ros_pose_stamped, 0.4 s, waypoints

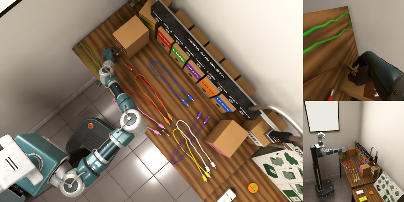R 652 93 53, 64 -18 -75, 27 96 0, 12, tips 15 28 124, 15 66 125, 7 43 74, -10 40 65, -21 39 59. Base. Camera 445 -280 1338, 7 4 -100, 56 -83 1
pose: {position: {x: 0.6515, y: 0.0933, z: 0.0529}, orientation: {x: 0.129, y: 0.926, z: -0.050, w: 0.352}}
gripper: {position: 0.0115}
thumb: {thumb_x: 0.0154, thumb_y: 0.0278, thumb_z: 0.1239}
index: {index_x: 0.0149, index_y: 0.0657, index_z: 0.1250}
middle: {middle_x: 0.0067, middle_y: 0.0430, middle_z: 0.0736}
ring: {ring_x: -0.0100, ring_y: 0.0403, ring_z: 0.0654}
little: {little_x: -0.0215, little_y: 0.0392, little_z: 0.0593}
base: {forward: 0.0000, left: 0.0000, turn_left: 0.000}

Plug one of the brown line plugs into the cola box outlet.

pose: {position: {x: 0.6510, y: 0.0914, z: 0.0534}, orientation: {x: 0.129, y: 0.926, z: -0.050, w: 0.351}}
gripper: {position: 0.0040}
thumb: {thumb_x: 0.0149, thumb_y: 0.0323, thumb_z: 0.1239}
index: {index_x: 0.0151, index_y: 0.0602, index_z: 0.1250}
middle: {middle_x: 0.0067, middle_y: 0.0429, middle_z: 0.0733}
ring: {ring_x: -0.0100, ring_y: 0.0403, ring_z: 0.0658}
little: {little_x: -0.0210, little_y: 0.0392, little_z: 0.0585}
base: {forward: 0.0001, left: -0.0001, turn_left: 0.000}
